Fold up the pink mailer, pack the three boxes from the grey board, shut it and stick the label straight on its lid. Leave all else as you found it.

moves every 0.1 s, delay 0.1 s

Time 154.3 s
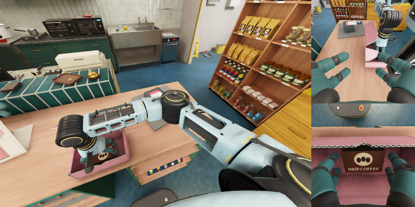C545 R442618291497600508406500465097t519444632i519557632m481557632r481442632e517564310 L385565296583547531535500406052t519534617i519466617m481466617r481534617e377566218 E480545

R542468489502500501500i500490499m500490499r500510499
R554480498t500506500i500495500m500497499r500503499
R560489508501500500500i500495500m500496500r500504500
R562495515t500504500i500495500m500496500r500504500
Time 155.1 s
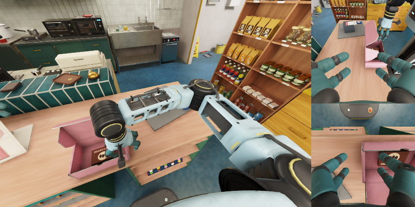C545 R472605293495599510406499465063t519460631i519539631m481540631r481460631e543561321 L385565296583547531535500406052t519534617i519466617m481466617r481534617e377566218 E480545

R554503538
R551505546499500498500
R550506550
R549506551499500499500
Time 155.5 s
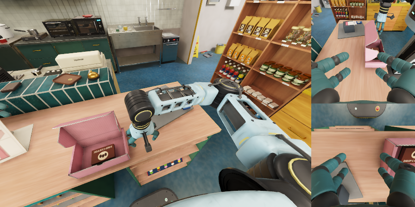C545 R489606305496599510406499465069t519457631i519542631m481542631r481457631e564561322 L384565296583547531535500406052t519534617i519466617m481466617r481534617e377566218 E480545

R549506551499501499500
R549506551
R549506551
R549506552500500499500
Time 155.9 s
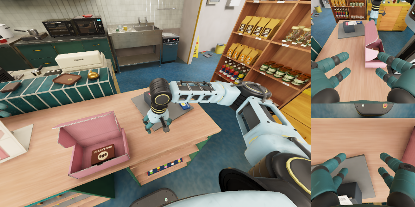C545 R504608321496600508406499465069t519457631i519543631m481542631r481457631e582561317 L384565296583547531535500406052t519534617i519466617m481466617r481534617e376566218 E480545

R548506552500500499500
R548506552499500499500
R548506551e521495486
R548506551
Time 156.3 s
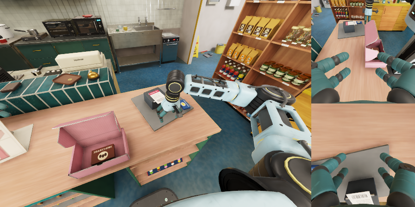C545 R519610338497600507406499465069t519457631i519543631m481542631r481457631e593561310 L384565296583547531535500406052t519534617i519466617m481466617r481534617e376566218 E480545

R548506551
R548506551500500499500
R548506551
R548506551500501499500
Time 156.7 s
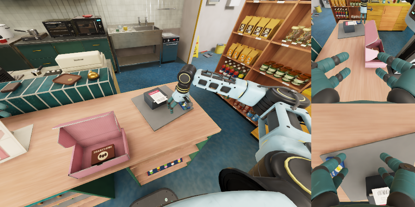C545 R533612354497600506406499465069t519457631i519543631m481542631r481457631e598560307 L384565296583547531535500406052t519534617i519466617m481466617r481534617e376566218 E480545

R546506549
R533504535500500499500
R519502519
hold
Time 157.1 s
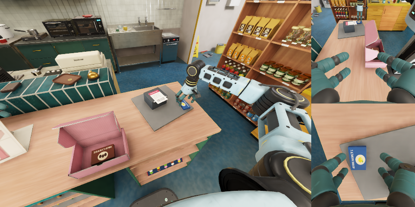C545 R547614370497600505406499466069t519457631i519543631m481542631r481457631e597560307 L384565296583547531535500406052t519534617i519466617m481466617r481534617e376566218 E480545

hold
hold
hold
hold
hold
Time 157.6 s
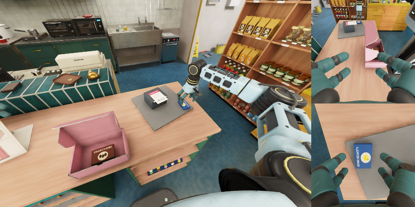C545 R549614372498600505406500465069t519457631i519543631m481542631r481457631e597560308 L384565296583547531535500406052t519534617i519466617m481466617r481534617e376566218 E480545

hold
R499500499
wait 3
R501514499
R501528499t500506500i500495500m500495500r500505500
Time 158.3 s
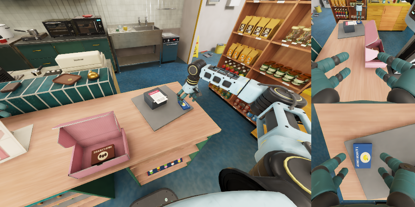C545 R549614372498600505406500465069t519457631i519543631m481542631r481457631e597560308 L384565296583547531535500406052t519534617i519466617m481466617r481534617e376566218 E480545

R500533499
R500529499t500505500i500495500m500495500r500505500
R501518499t500505500i500495500m500495500r500505500
R501509499t500505500i500495500m500495500r500505500
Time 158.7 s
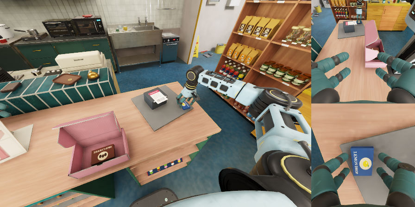C545 R549623372498600505406500465060t519462631i519538631m481538631r481461631e596563308 L384565296583547531535500406052t519534617i519466617m481466617r481534617e376566218 E480545

R501503499t500505500i500495500m500495500r500505500
Rt500505500i500495500m500495500r500505500
Rt500505500i500495500m500495500r500505500
Rt500500501i500500501m500495500r500505500
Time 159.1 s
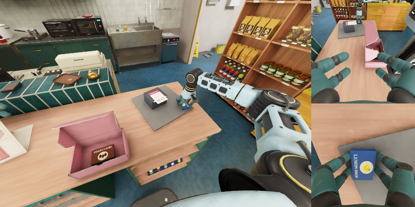C545 R549625372498600505406500465048t519469631i519533631m481532631r481467631e596564308 L384565296583547531535500406052t519534617i519466617m481466617r481534617e376566218 E480545

Rt500501500i500497500m500497500r500502500
Rt500505499i500491499m500493499r500507499
Rt500509498i500486497m500488497r500512497
Rt500509498i500486497m500486497r500514497
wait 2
R501485499
R498473496e502489500
R486469483
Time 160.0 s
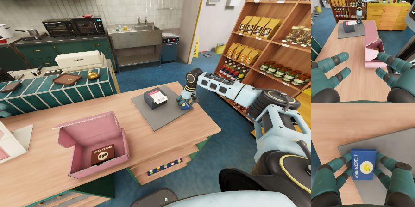C545 R549623372498600505406500465045t519470631i519532631m481531631r481469631e596562308 L384565296583547531535500406052t519534617i519466617m481466617r481534617e376566218 E480545

R473473468501500500500
R462478456
R457481450501500501500
R454483447
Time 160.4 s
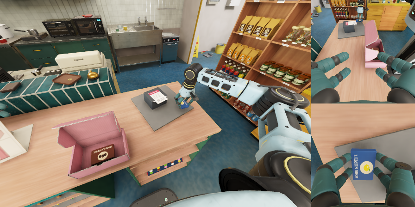C545 R542615364498600506406501465045t519470631i519532631m481531631r481469631e598560307 L384565296583547531535500406052t519534617i519466617m481466617r481534617e376566218 E480545

R453484446
R453484446500500501500
R454484446e482497513
R454486445500500501500e478498515
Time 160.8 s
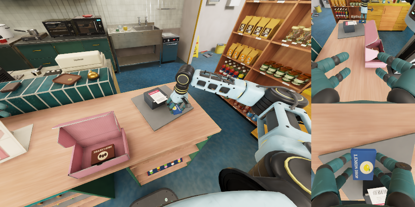C545 R527610348498600507406500466045t519470631i519532631m481531631r481469631e596560308 L384565296583547531535500406052t519534617i519466617m481466617r481534617e376566218 E480545

R453489445e472498518
R453493445501500501500
R453496445
R452498444
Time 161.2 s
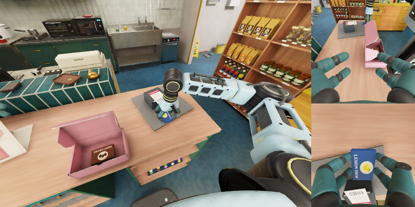C545 R512606331497600508406500466045t519470631i519532631m481531631r481469631e589559313 L384564296583547531535500406052t519534617i519466617m481466617r481534617e376566218 E480545

R452499444
R452500444500499501500
R453500445
R452500446501500501500
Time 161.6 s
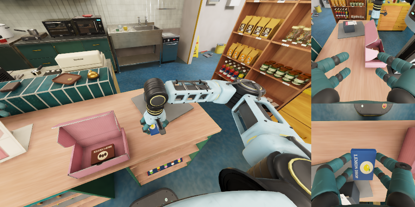C545 R497605314497600509406501466045t519470631i519532631m481531631r481469631e574560320 L384564296583547531535500406052t519534617i519466617m481466617r481534617e376566218 E480545

R450500449
R444501458e429498500
R439501467
R434501474
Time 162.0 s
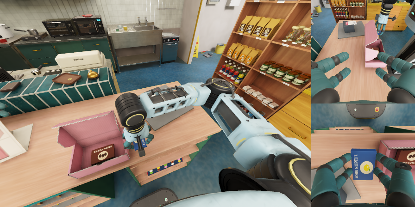C545 R481605298497599510406501466045t519470631i519532631m481531631r481469631e552560322 L384564296583547531535500406052t519534617i519466617m481466617r481534617e377566219 E480545

R433501477
R433502480
R436503485
R443507496499499501500
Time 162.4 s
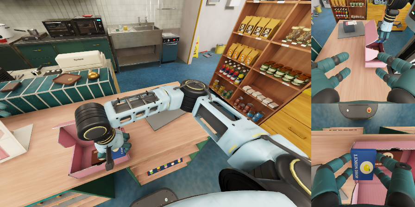C545 R460606290498599510406501466045t519470631i519532631m481531631r481469631e530560317 L385565296583547531535500406052t519534617i519466617m481466617r481534617e377566218 E480545

R453512507498499501500
R469522510
R484530508
R495530504
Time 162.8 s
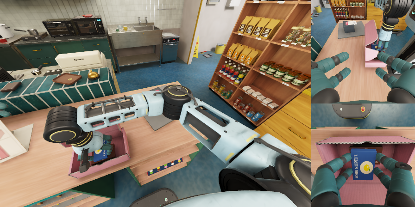C545 R443610290498600508406501465045t519470631i519532631m481531631r481469631e517561311 L385565296583547531535500406052t519534617i519466617m481466617r481534617e377566219 E480545

R500525501500500501500t500506499i500490498m500490498r500510498
R501515500t500502500i500497500m500497500r500503500
Rt500499500i500501500m500501500r500499500
Rt500497500i500503500m500503500r500497500
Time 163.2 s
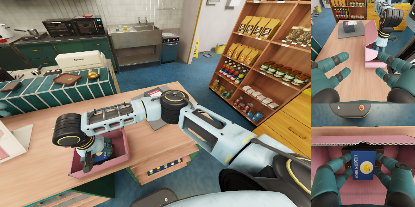C545 R442619291498600508406500465047t519469631i519532631m481531631r481468631e516565309 L385565296583547531535500406052t519534617i519466617m481466617r481534617e377566218 E480545

Rt500495500i500505500m500505500r500495500
Rt500492500i500508500m500508500r500492500
Ri500505500m500506500r500495500
Rt500497500i500502500m500503500
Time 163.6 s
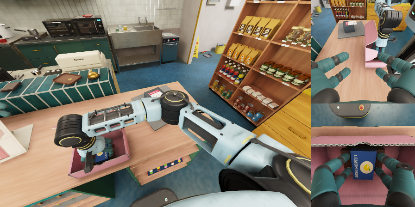C545 R442619291497600508406500465057t519464631i519537631m481536631r481464631e517565310 L385565296583547531535500406052t519534617i519466617m481466617r481534617e377566218 E480545

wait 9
R502499499
hold
hold
hold
R502487498
R505475495t500506500i500494500m500494500r500506500e502486503
R518465489501500501500t500512500i500488500m500488500r500512500
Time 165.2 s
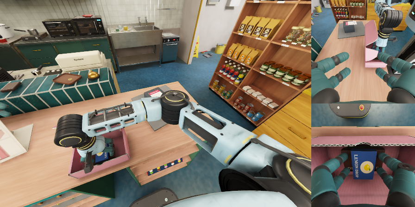C545 R442618291497600508406500465062t519461631i519539631m481539631r481461631e517565310 L385565296583547531535500406052t519534617i519466617m481466617r481534617e377566218 E480545

R534464486501500502500t500512500i500488500m500488500r500512500
R551471494498500506500t500512500i500488500m500488500r500512500
R562480507493500511500t500512500i500487500m500487500r500512500
R568488519489499515500t500503499i500495499m500495499r500505499
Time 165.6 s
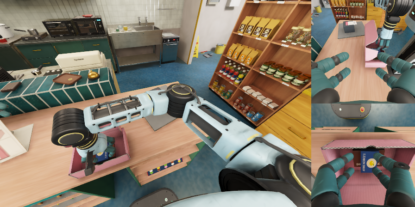C545 R450608288494599508406498465037t519474631i519527631m481527631r481473631e523560314 L385565296583547531535500406052t519534617i519466617m481466617r481534617e377566219 E480545

R569492526486499518500t500510497i500484495m500484495r500516495
R563495531486498519500t500502500i500495499m500496499r500504499
R553497534486498520500t500510497i500485495m500485495r500515495
R532501541488496521500t500499501i500503502m500503502r500497502
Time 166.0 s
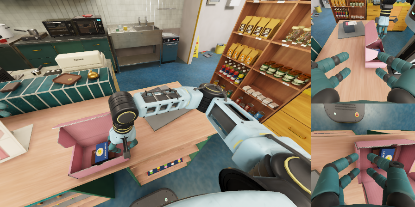C545 R470604295475597495409475466014t519484629i519514629m481514629r481486629e554566321 L385565296583547531535500406052t519534617i519466617m481466617r481534617e377566218 E480545

R513504547489496522500t500504499i500493498m500493498r500507498 L504499500
R499507552490495522500t500496502i500506503m500507503r500494503 L522500507
R490510553491495523500i500505502m500505502 L542500515
R481515548491495523500 L559500521
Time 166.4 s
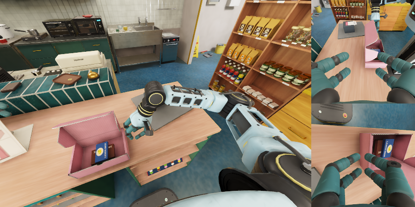C545 R475605309454587480420450467008t519486629i519511629m481511629r481489629e575573317 L386565297583547531535500406052t519534617i519466617m481466617r481534617e376567218 E480545

R472520541491495523500e487524495 L568499523
R464523536490495523500 L571499524
R459525531490495522500 L571499524
R454524519492496518500 L571499524
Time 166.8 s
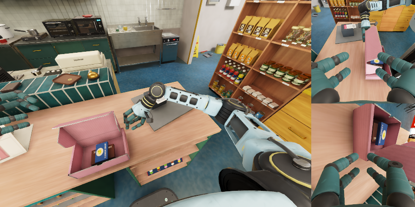C545 R467610323437570467437429469017t519483631i519516631m481516631r481484631e573580315 L405565304582548531535500406052t519534617i519466617m481466617r481534617e377569219 E480545

R448523505494497513500 L572499524
R443521489497499508500 L572499524e509509531
R442519478 L569498522
R456513476 L551498516
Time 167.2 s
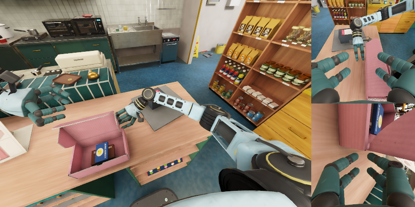C545 R451617327428555459451417473017t519483631i519516631m481516631r481484631e559588313 L427565312582548530535500406052t519534617i519466617m481466617r481534617e379573227 E480545

R475507479
R490502486
hold
hold
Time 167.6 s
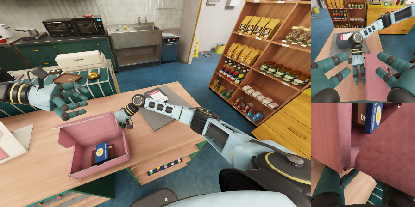C545 R440621321427554459452416473017t519483631i519516631m481516631r481484631e551590312 L440565317583547531535500406052t519534617i519466617m481466617r481534617e381574233 E480545

hold
hold
Ri500501500 L502504495
L503508491
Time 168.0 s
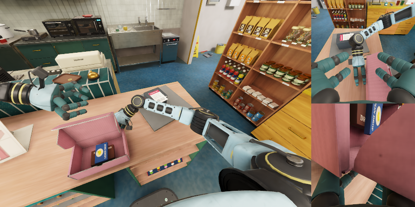C545 R440621320427555459452416473017t519483631i519516631m481516631r481484631e551590312 L440565317583547531535500406052t519534617i519466617m481466617r481534617e381574233 E480545

L504511487
L504513486
L505513485500500501500
L506513485
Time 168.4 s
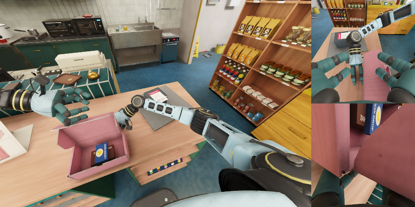C545 R440621320427555459452416473017t519483631i519517631m481516631r481484631e551590312 L441569313583547531535500406052t519534617i519466617m481466617r481534617e380575228 E480545

Ri500501501 L507513484499500502500
L507513483499500502500
L507514483499500503500
L507515483499500503500
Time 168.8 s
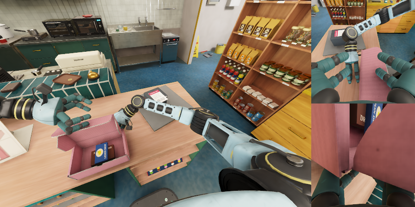C545 R440621320427555459452416473018t519483631i519517632m481516631r481484631e551590312 L442573309582549531536500407052t519534617i519466617m481466617r481534617e379575224 E480545

Ri500499499 L507516484499500504500r500501500
L508516484499500504500
L507516485498500504500
L507517486498501504500r500501501
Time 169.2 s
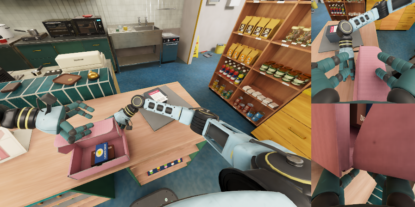C545 R440621320427555459452416473017t519483631i519517631m481516631r481484631e551590312 L444578304580552531536500407052t519534617i519466617m481466617r481534617e378574218 E480545

L507518487498501504500
L506520487499500504500
L507525486498500505500r500502501
L507529485498500506500
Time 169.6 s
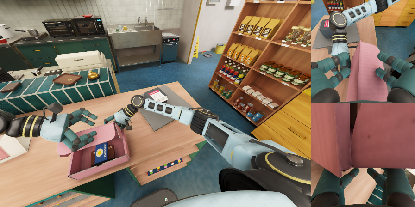C545 R440621320427555459452416473017t519483631i519516631m481516631r481484631e551590312 L446584300577556529536500407052t519534617i519466617m481466617r481534617e378573215 E480545

L508533485497500508500
L508534486498500508500
L506531489499500506500
L505528491500500504500
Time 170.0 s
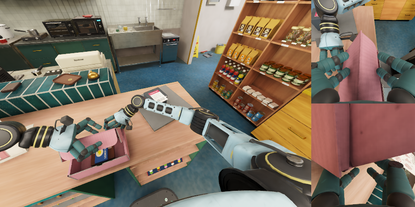C545 R440621320427555459452416473017t519483631i519516631m481516631r481484631e551591312 L448595295573563528536500407052t519534617i519466617m481466617r481536618e378573211 E480545

L504523493504500503500r500498499
L503518494507500503500r500497498
L502512496r500496497
L501507498503500502500m500499501r500495497
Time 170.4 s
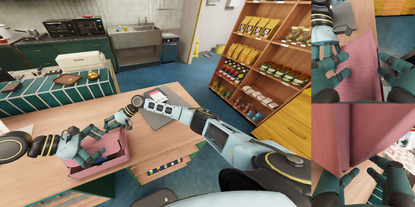C545 R440621320427555459452416473017t519483631i519516631m481516631r481484631e550591312 L449601293570564531536507407052t519534617i519466617m481466617r481538619e377571208 E480545

hold
Lr500495497
Lm500499501r500495496
Lr500495496
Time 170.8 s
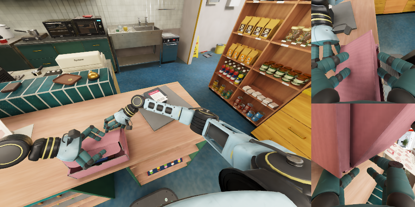C545 R440621321427555459452416473017t519483631i519516631m481516631r481484631e550591312 L449602293569565533536510407052t519534617i519466617m481466617r481536618e377570206 E480545

Lr500495496
hold
Lr500496497
Ri500501501 Lr500496497
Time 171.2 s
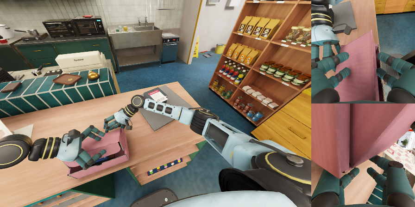C545 R440621320427555459452416473017t519483631i519516631m481516631r481484631e550591312 L449602293569565533536510407052t519534617i519466617m481465617r481534617e377570206 E480545

L501502500499501499500
L501503498504501500500
L501505496510502503500
L502507495513502504500
L502508494514502505500r500497498
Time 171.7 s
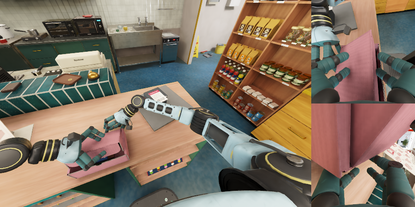C545 R440621320427555459452416473017t519483631i519517631m481516631r481484631e550590312 L449603292568564537535517408052t519534617i519466617m481465618r481533616e377569204 E480545

L503509493514501505500
L503509493514501505500m500501500r500498499
L503507493506501502500r500499499
L503504494496501498500m500502499
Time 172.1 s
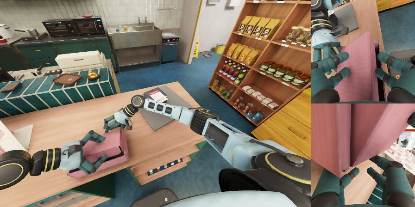C545 R440621320427554459452416473017t519483631i519517631m481516631r481484631e550590312 L449606290565561546532532411052t519534617i519466617m481464618r481532616e377562199 E480545

L502502495487500495500r500499500
L502501496482500494500r500499500
L502502497480500493500m500503498r500499500
L502504497479500492500m500504498r500499500
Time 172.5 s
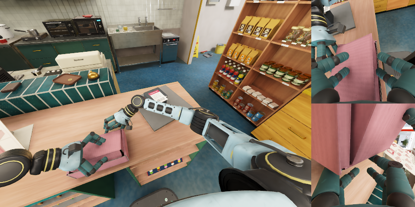C545 R440621320427555459452416473017t519483631i519517631m481516631r481484631e551590312 L450607289568564536534517407052t519534617i519466617m481463618r481534617e377565201 E480545

L502506497479500492500m500504497
L502508498480500493500m500504497
L502508498484500494500m500504498r500498499
L502507499488500496500
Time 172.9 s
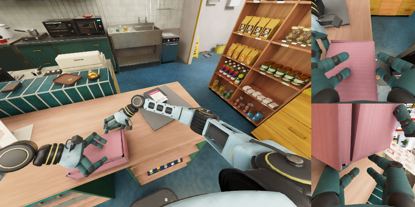C545 R440621320427555459452416473018t519483631i519517631m481516631r481484631e551590312 L450608288573564524534497406052t519534617i519466617m481467616r481534617e378571205 E480545

L502505500492500497500r500501500e501508509
L501505500494500498500
Lm500500501
Lm500499501
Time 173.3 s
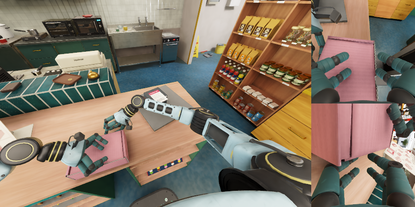C545 R440621320427555459452416473018t519483631i519517631m481516631r481484631e551590312 L450610288575564519534488407052t519534617i519466617m481468615r481534617e378574208 E480545

L501501499
L501499499m500498502
L501496499m500497502
L501494499m500497502
R501499499 L502489499m500497502
